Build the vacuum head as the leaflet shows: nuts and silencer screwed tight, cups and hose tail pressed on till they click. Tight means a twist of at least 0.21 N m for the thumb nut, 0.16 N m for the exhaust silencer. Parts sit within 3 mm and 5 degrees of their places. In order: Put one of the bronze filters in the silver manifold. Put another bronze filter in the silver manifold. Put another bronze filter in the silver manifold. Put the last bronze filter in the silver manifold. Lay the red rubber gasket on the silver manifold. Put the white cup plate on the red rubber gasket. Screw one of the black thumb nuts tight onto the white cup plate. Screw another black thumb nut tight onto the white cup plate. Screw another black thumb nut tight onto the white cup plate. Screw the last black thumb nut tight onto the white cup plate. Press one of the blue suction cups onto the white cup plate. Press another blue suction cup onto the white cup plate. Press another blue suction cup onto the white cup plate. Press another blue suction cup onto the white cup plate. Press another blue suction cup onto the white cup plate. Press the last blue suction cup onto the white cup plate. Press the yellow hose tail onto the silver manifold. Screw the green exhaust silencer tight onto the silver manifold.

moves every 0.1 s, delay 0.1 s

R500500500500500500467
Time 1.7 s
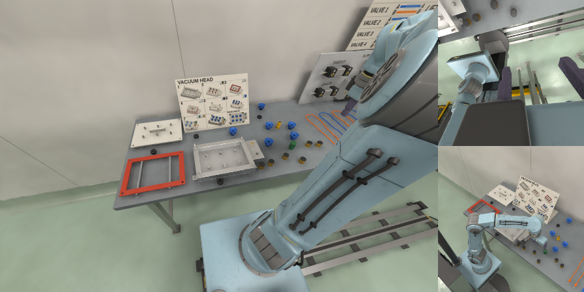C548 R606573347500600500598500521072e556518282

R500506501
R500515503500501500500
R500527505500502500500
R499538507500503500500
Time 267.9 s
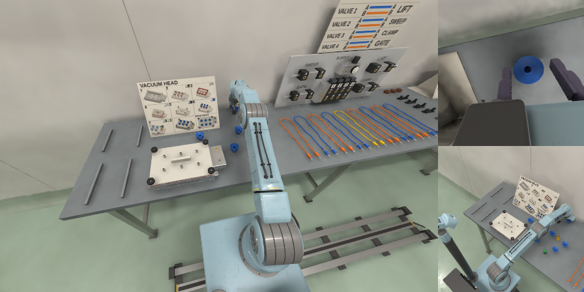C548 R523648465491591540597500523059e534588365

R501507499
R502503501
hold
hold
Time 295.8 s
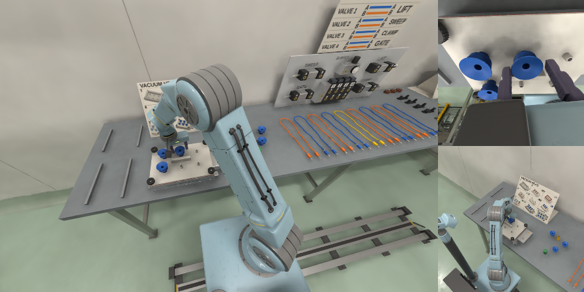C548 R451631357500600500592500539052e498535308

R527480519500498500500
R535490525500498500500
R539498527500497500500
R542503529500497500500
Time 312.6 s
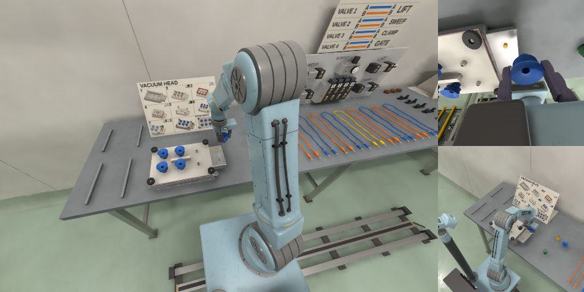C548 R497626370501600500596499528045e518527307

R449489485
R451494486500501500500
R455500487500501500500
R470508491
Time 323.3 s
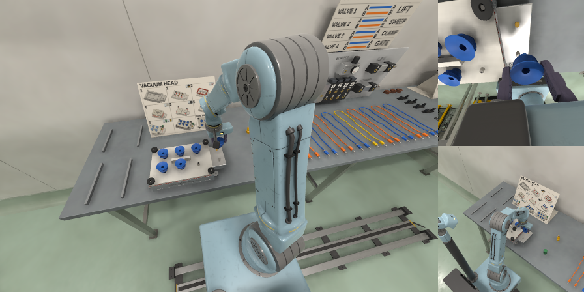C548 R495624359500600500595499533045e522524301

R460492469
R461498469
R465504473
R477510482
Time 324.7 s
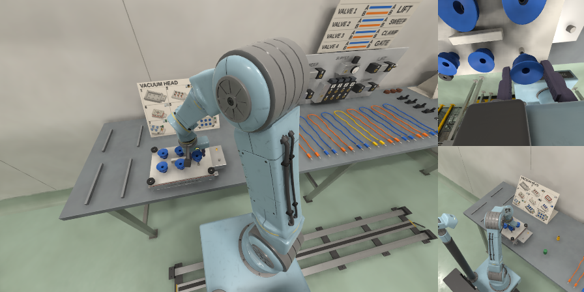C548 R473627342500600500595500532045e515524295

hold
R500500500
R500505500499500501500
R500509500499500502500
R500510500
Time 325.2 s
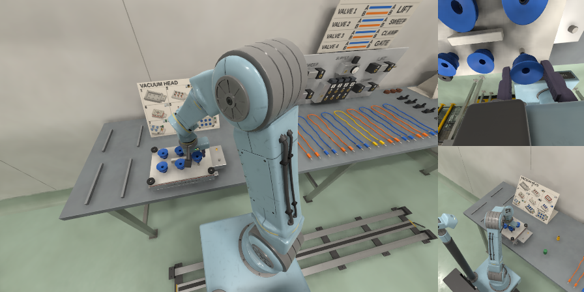C548 R473629342499600499595501532045e514524296

R500510500
R500508500
R500506500
R501506500
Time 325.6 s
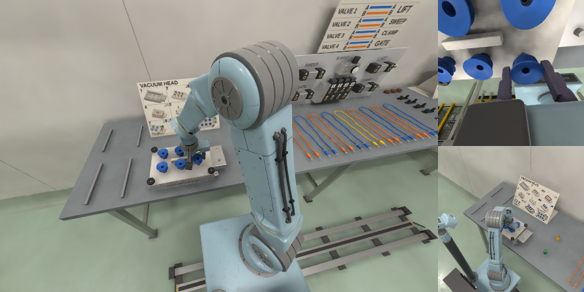C548 R473632342499600499595502532045e513525298

R500507500
R500507500
R500507500
R500506500
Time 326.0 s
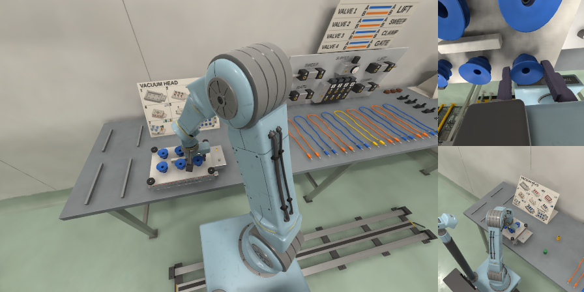C548 R473636342499600499595502532045e511526300

R500506500
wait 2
R500502500
R500499500
R500498500
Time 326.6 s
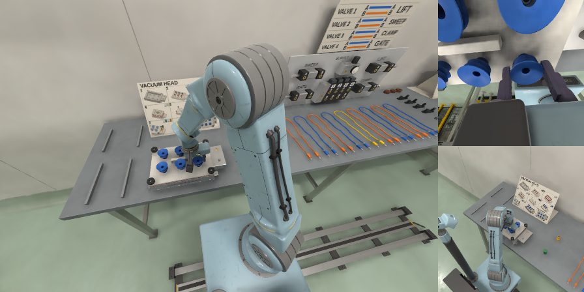C548 R473636342499600499595502532045e511526300

hold
hold
R500498500500500500514
R500498500500500500507
hold
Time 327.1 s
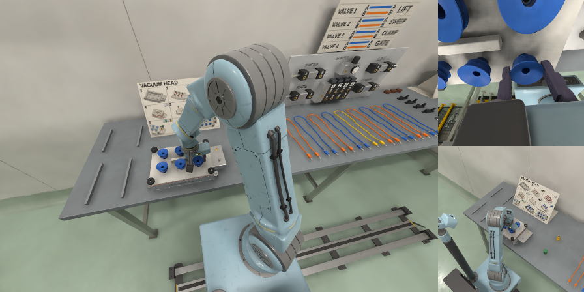C548 R473636342498600499595502532052e511526300

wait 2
R499499500
R498493500
R499483500
R507478507500500500483
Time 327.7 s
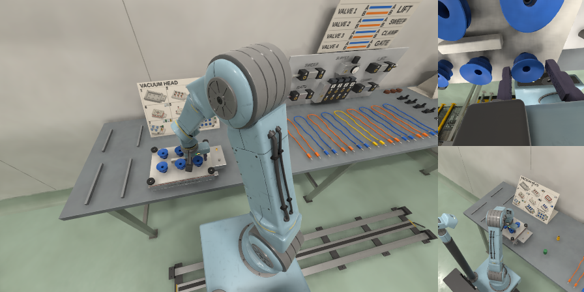C548 R473634342499600499595502532052e512526299

R520478520500501500500
R531485531500503500500
R537494537500503500500
R538501538500503500500
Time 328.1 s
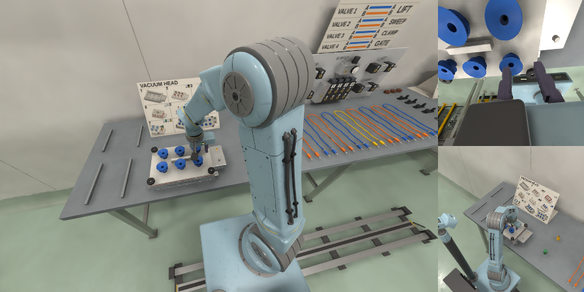C548 R481625350498600500595502530035e518524298

R539504540500503500500
R539505539500503499500
R539505539500503499500e504509523
R537504539500503500500
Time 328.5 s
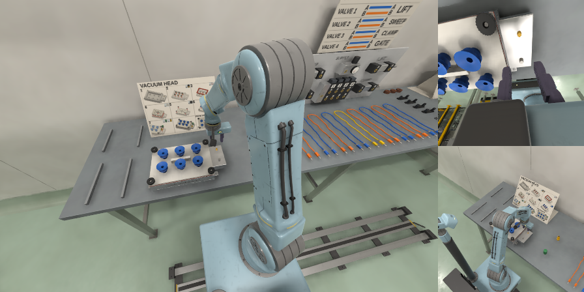C548 R500627369499600499597501525035e522527309

R538504539501503500500
R539505539501503500500
R538505539501503499500
R537505538500503499500
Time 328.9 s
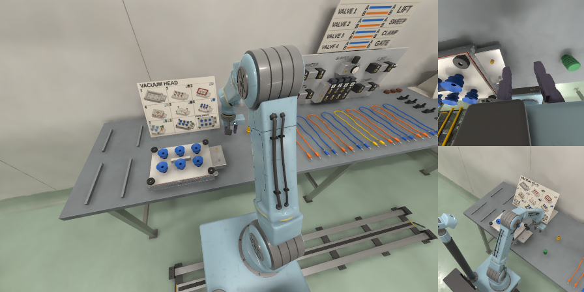C548 R514628384499600500598501521035e525531318

R538504539500503500500
R539505539500504500500
R538508537501504500500
R534513534501503499500
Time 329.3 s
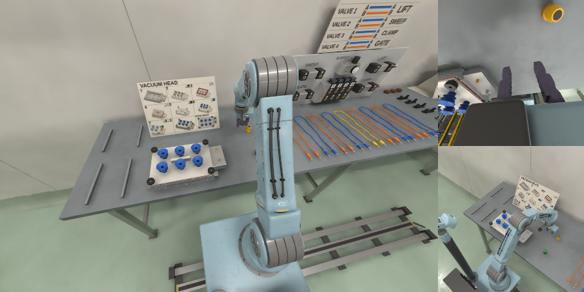C548 R533631403500600499599501516035e532541334

R528518528
R518519519500502500500
R508515508
R501510501
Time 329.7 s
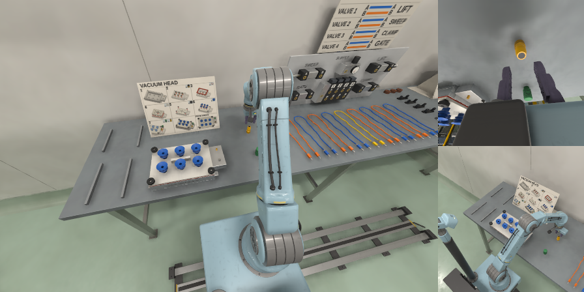C548 R544638413500600499599500512035e536549342

R499506499
R500504500
hold
hold
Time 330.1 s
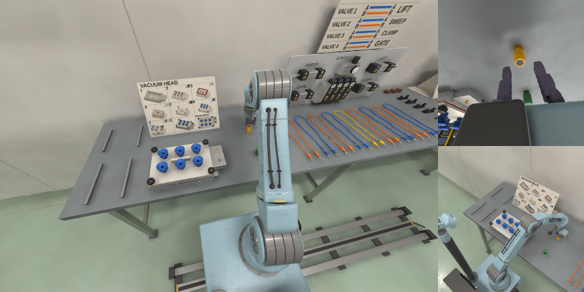C548 R544641413500600500599500513035e536550343

hold
R500508500
R500516500
R501519500
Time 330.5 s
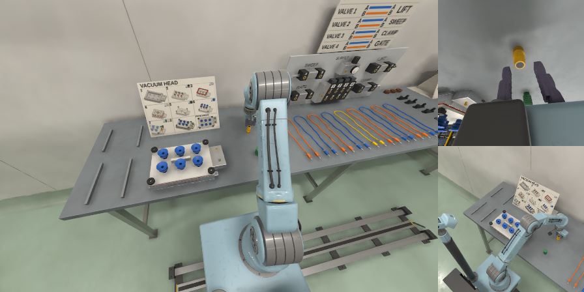C548 R544644413500600500599500512035e536551344

R501518500
R501515500
R501509500
R501505500
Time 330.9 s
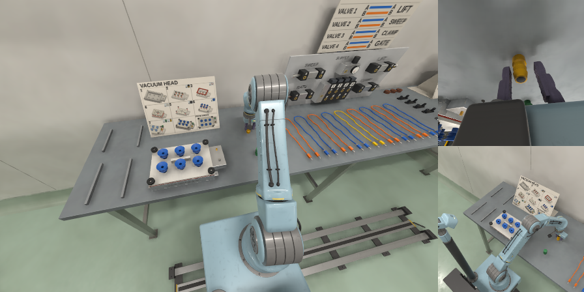C548 R544650413500600500599500513035e536554346

R502502500501500500478
hold
R502500500
hold
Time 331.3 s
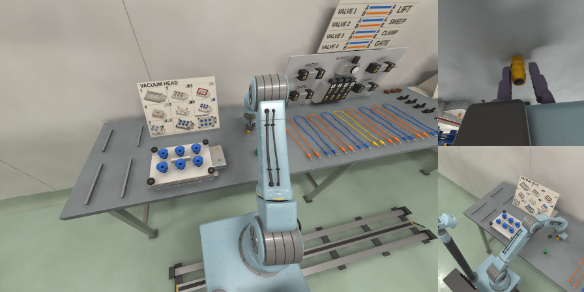C548 R545651414500600501599500512021e537554347

hold
hold
hold
R500500500500500500490
hold
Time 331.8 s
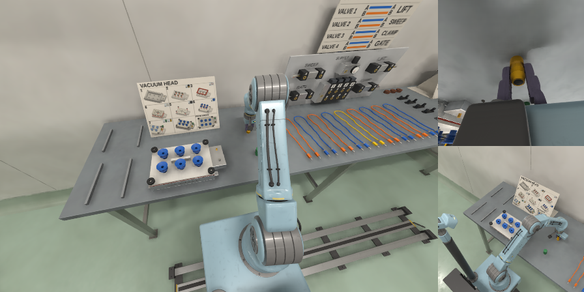C548 R545651414500600501599500513020e537554347

hold
R499491500
R497481497
R489474486
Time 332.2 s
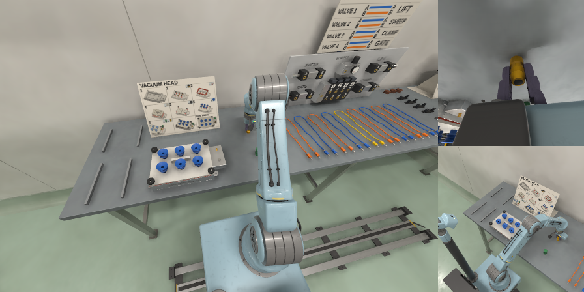C548 R545648413500600500599500512020e536552345

R480474474
R474478466499501500500
R472484463
R471488461499501500500
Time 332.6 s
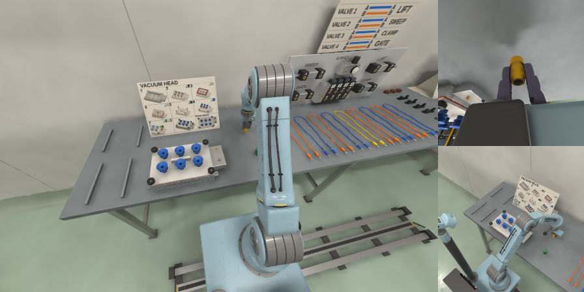C548 R536638402500600500599500512020e531540332

R470488460500502500500
R470489461
R470489461500501500500
R470489461499501500500
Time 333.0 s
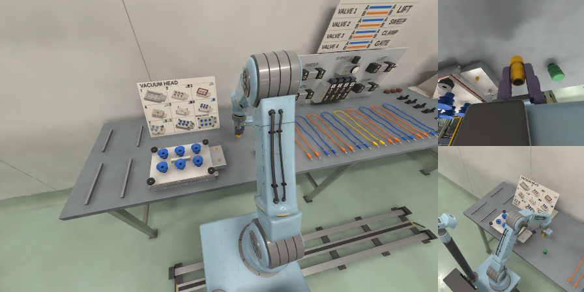C548 R523633384500600501600500509020e526531318

R469489460499501500500
R469489460499501500500
R471491461500501500500
R472497462500501500500
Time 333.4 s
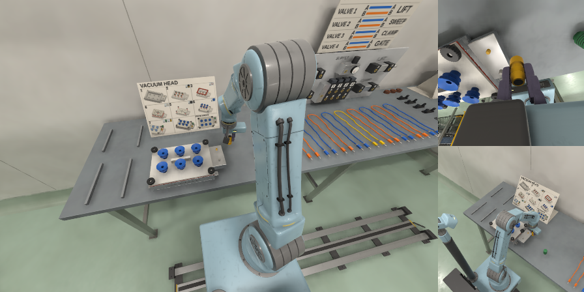C548 R509629367500600500600500507020e523525304

R475504467499501500500
R483510480
R492513491
R498510498
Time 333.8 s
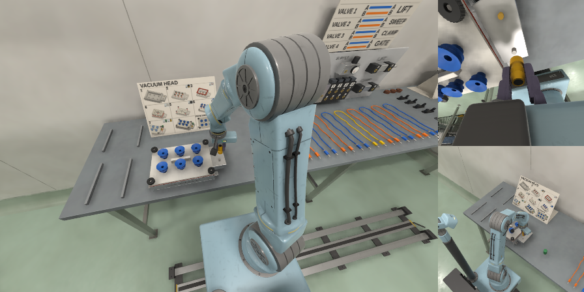C548 R501630356500600500600500506020e522523300

R500506500
hold
R500501500
hold
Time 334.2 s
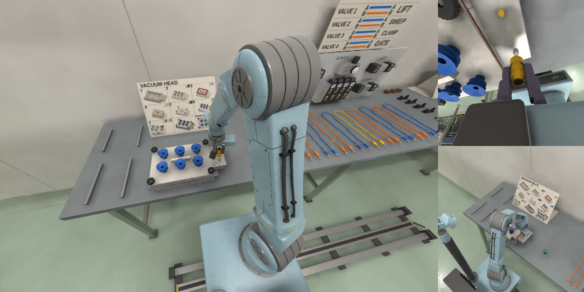C548 R500633355500600500600500506020e521524302

hold
hold
R500506499
R501512499
R501514500
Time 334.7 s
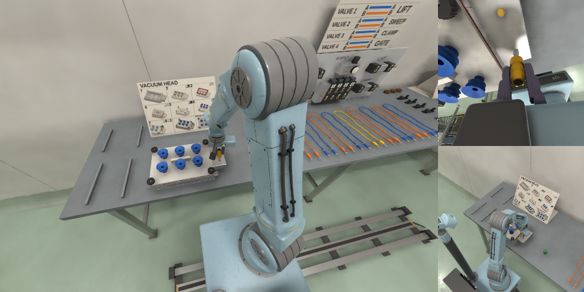C548 R500636355500600500600500506020e520525303

R500512500
R500509500
R500507500
R500506500
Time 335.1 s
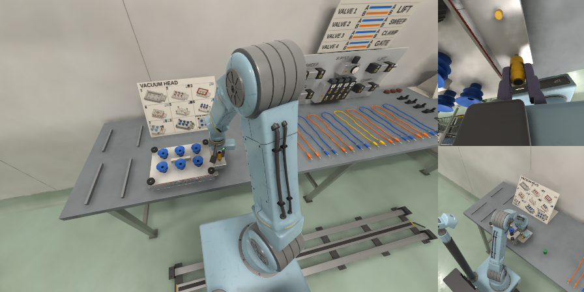C548 R500640355500600500600500506020e518526306

R500506500
R500507500
R500507500
R500507500
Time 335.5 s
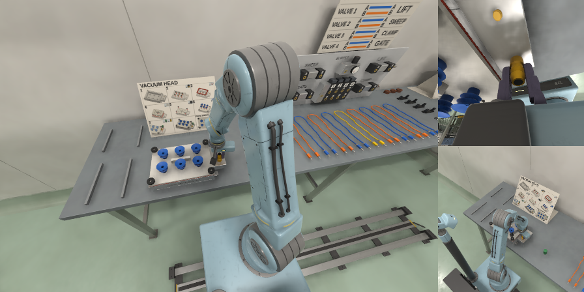C548 R500643355500600500600500507020e517528308

R500506500
R500506500
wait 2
R500502500500501500500
R500499500
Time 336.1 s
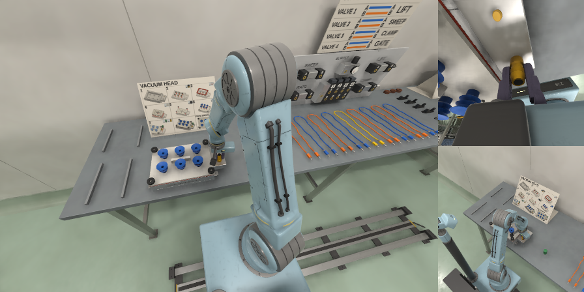C548 R500644355500600500600500507020e517528308

R500498500500500500500
hold
hold
R500498500500500500515
R500498500500500500507
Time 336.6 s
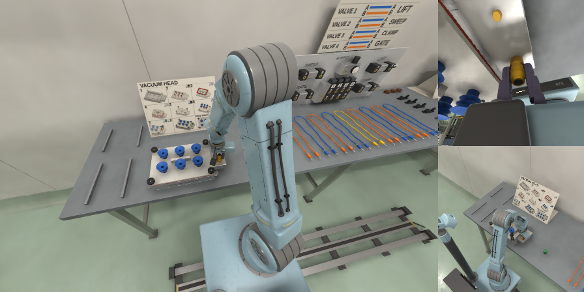C548 R500643354500600500600500506020e517528308

hold
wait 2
R499499500
R498493500
R499483500
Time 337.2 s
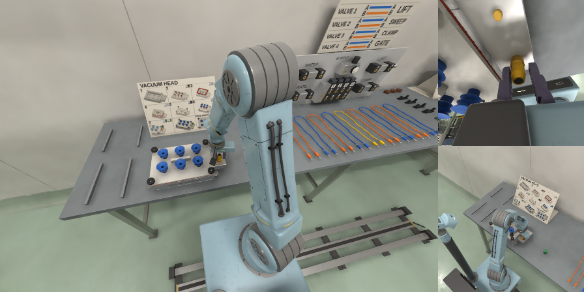C548 R500643354500600500600500506027e517527307

R504476501500497500500
R511473502500493500500
R522477505500487500500
R535485508500480500500
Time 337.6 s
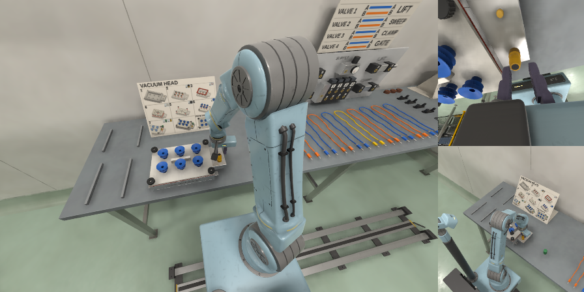C548 R502634355500600500599500511027e522524302

R545494510500476500514
R550500511500473500500
R552502511500471500500
R552503511500471499500
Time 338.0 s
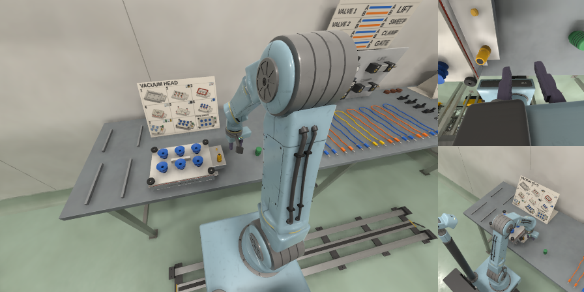C548 R523630360499600500587500549041e533522302

R552504511501472499500
R549507511501473500500
R541511509500476500500
R531516506500481500500
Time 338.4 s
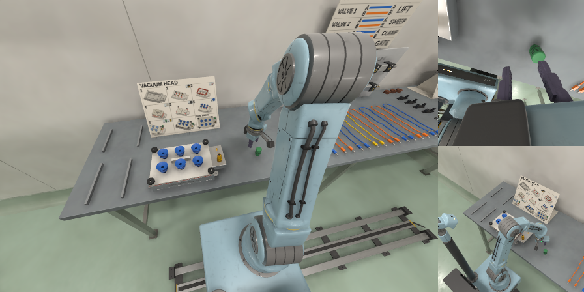C548 R545632364499600500560500580041e542524307

R519517504500487500500
R508514502
R502509501
R500506500
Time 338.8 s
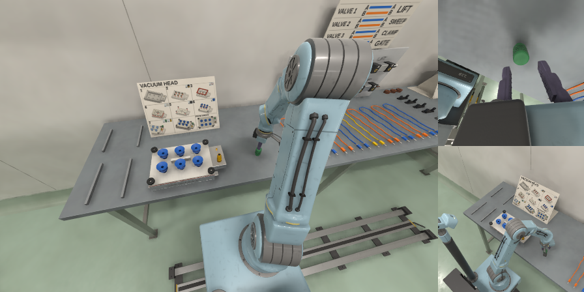C548 R552639366499600500546500589041e545527313

hold
hold
hold
R500511500e496504508
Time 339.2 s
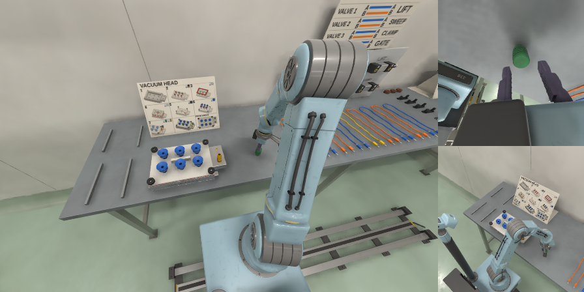C548 R552640366499600500546500589041e545527313

R500522500500500499500e497508516
R500522501e500508516
R501513501e501506510
R501507501e501503506
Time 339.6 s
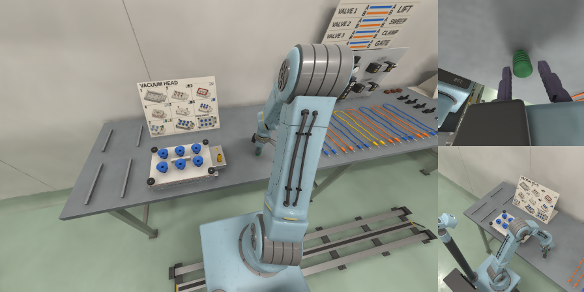C548 R552647366500600500546500589041e544530319

R501503501e501501503
Re500500501
hold
hold
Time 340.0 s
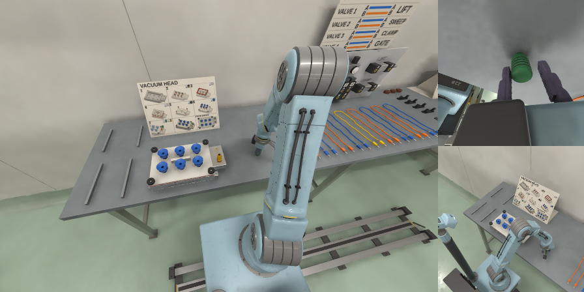C548 R552649366500600500546500589041e545531320

R500500501500500500480
hold
hold
hold
hold
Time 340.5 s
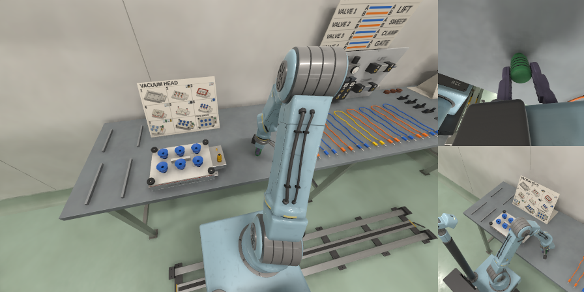C548 R552649367500600500546500589029e544531320

hold
hold
R500500500500500500490
hold
hold
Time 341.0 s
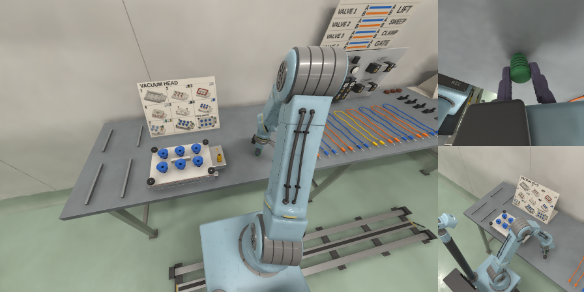C548 R552649367500600500546500589028e545531320

hold
hold
R499491500500499500500
R497481500500498500500
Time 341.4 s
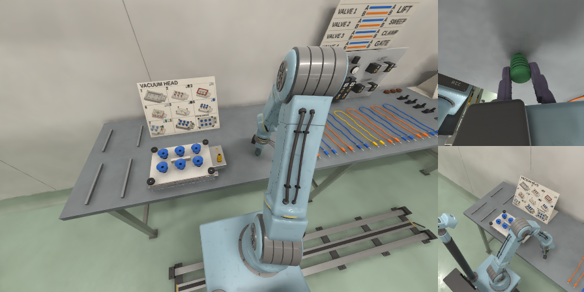C548 R552648366500600500546500589028e545531320

R491478500500492500500
R483479500500485500500
R475481500500480500500
R469483500500478500500
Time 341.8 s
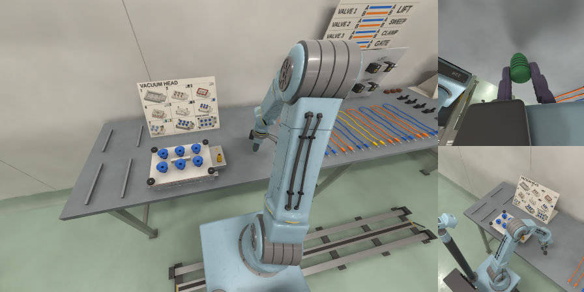C548 R545638367500600500527499596028e542526312

R466486501500477500500
R465487502500477500500
R465488502500477501500
R465489502500477501500
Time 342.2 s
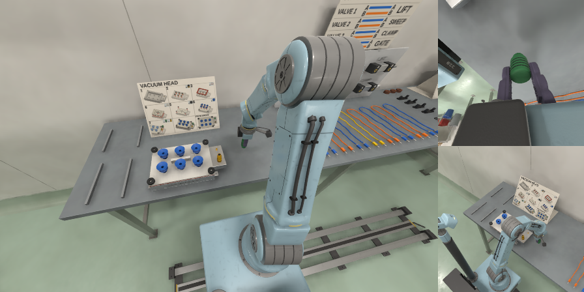C548 R530632367500600500492500600028e539525309

R464489502500477500500
R464490502500477500500
R464491502500477500500
R465493502500477500500
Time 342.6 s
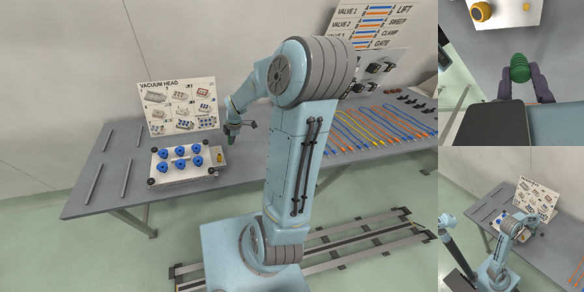C548 R514628368500600500458500591028e535525308

R467498503500478500500
R472504503500482500500
R481509502500488501500
R491512501500495501500
